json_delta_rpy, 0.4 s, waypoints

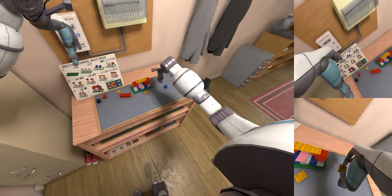R 770 -360 882, -1 0 -100, 96 -29 0, 13, tips 24 34 134, 26 80 136, 9 56 78. L 688 129 1249, 0 0 -100, -100 0 0, 119, tips 22 14 152, 30 -130 154, 6 -130 154. Camera 150 -25 1497, 59 -21 -78, -33 -94 0

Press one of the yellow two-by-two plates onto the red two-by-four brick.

{"right": {"position": {"x": 48.8, "y": 63.6, "z": 14.4}, "rotation": {"roll": 0.0, "pitch": -0.1, "yaw": 17.8}, "grip": 0.00, "thumb": {"thumb_x": 0.5, "thumb_y": 7.9, "thumb_z": -3.1}, "index": {"index_x": 1.2, "index_y": -7.4, "index_z": -3.1}, "middle": {"middle_x": 0.0, "middle_y": -0.4, "middle_z": 0.7}}, "left": {"position": {"x": -0.1, "y": -0.2, "z": -0.1}, "rotation": {"roll": -0.1, "pitch": 0.0, "yaw": 0.0}}}
